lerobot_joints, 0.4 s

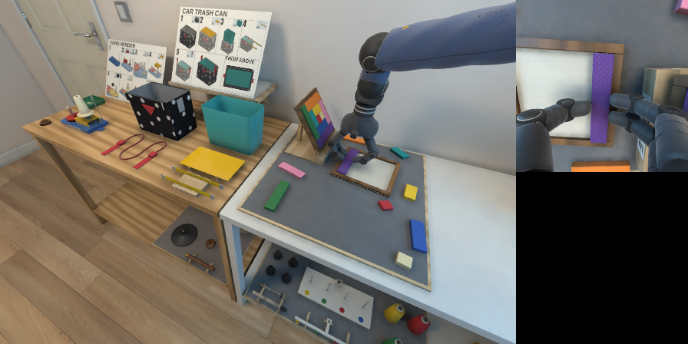R joints 115 17 -122 89 -67 24 84, 842 -55 30, -1 0 -100, 25 97 0, 26, tips 0 -27 159, 15 21 160, -15 21 160. Torso joints 466. Base. Camera 136 26 529, 70 26 -66, 35 -94 0
{"j1.pos": 114.9, "j2.pos": 17.3, "j3.pos": -121.5, "j4.pos": 89.2, "j5.pos": -66.9, "j6.pos": 23.9, "j7.pos": 84.4, "grip.pos": 17, "thumb_x.pos": 0.0, "thumb_y.pos": -27.3, "thumb_z.pos": 158.9, "index_x.pos": 15.2, "index_y.pos": 20.9, "index_z.pos": 160.0, "middle_x.pos": -15.2, "middle_y.pos": 20.9, "middle_z.pos": 159.9, "t1.pos": 466.2, "forward.pos": 0.0, "left.pos": 0.0, "turn_left.pos": 0.0}

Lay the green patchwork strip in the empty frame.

{"j1.pos": 118.6, "j2.pos": 17.2, "j3.pos": -118.4, "j4.pos": 97.1, "j5.pos": -68.0, "j6.pos": 24.2, "j7.pos": 89.5, "grip.pos": 27, "thumb_x.pos": 0.0, "thumb_y.pos": -33.3, "thumb_z.pos": 158.9, "index_x.pos": 15.2, "index_y.pos": 29.9, "index_z.pos": 160.0, "middle_x.pos": -15.2, "middle_y.pos": 29.9, "middle_z.pos": 160.0, "t1.pos": 465.6, "forward.pos": 0.0, "left.pos": -0.1, "turn_left.pos": 0.0}
